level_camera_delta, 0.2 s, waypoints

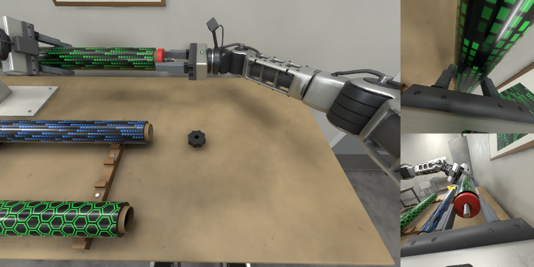R -102 241 449, -100 -1 2, 2 0 100, 54. L -366 243 459, 45 61 65, 1 -74 68, 58. Base. Head 0 51. Camera 388, 0 78 63, 100 0 0

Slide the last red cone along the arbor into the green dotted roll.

R500500500500500500522 L499499500500500501526 E500500
